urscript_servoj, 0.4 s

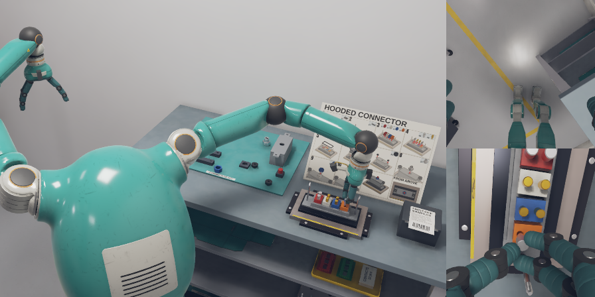R joints 151 111 59 68 78 89 68, -187 -714 101, 9 -4 -100, 75 -66 9, 0, tips 0 -9 145, 12 11 147, -12 0 143. L joints 128 45 -73 64 -73 109 -39, 552 98 274, 0 0 -100, 0 -100 0, 126, tips 0 75 145, 12 -74 147, -12 -74 147. Torso joints 435. Base. Camera -999 208 1031, 73 -40 -55, -46 -89 4
servoj([2.6368, 1.9398, 1.0260, 1.1888, 1.3528, 1.5515, 1.1781]) # right
rq_move(255) # right
set_thumb([0.000, -0.009, 0.145]) # right
set_index([0.012, 0.011, 0.147]) # right
set_middle([-0.012, 0.000, 0.143]) # right
servoj([2.2340, 0.7847, -1.2751, 1.1135, -1.2696, 1.8957, -0.6864]) # left
rq_move(0) # left
set_thumb([0.000, 0.075, 0.145]) # left
set_index([0.012, -0.074, 0.147]) # left
set_middle([-0.012, -0.074, 0.147]) # left
set_torso([0.435])
set_base([0.000, 0.000, 0.0000])

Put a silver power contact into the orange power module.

servoj([2.6510, 1.9352, 1.0406, 1.1968, 1.3371, 1.5180, 1.1801]) # right
set_thumb([0.000, 0.001, 0.140]) # right
set_index([0.012, -0.004, 0.140]) # right
set_middle([-0.012, -0.002, 0.142]) # right
servoj([2.2337, 0.7844, -1.2751, 1.1123, -1.2698, 1.8955, -0.6874]) # left
